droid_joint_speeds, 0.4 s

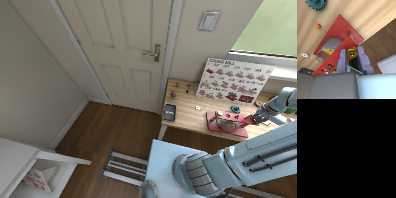R joints 59 30 19 108 -27 52 -12, 401 -339 129, 0 0 -100, -56 -83 0, 25. Torso joints 461. Base. Camera 12 201 660, 58 14 -80, 23 -97 0

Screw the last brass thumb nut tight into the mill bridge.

[-0.37, 0.00, -0.52, -0.08, 0.37, 0.00, 1.75, 0.99, -0.001, 0.000, 0.000, 0.000]
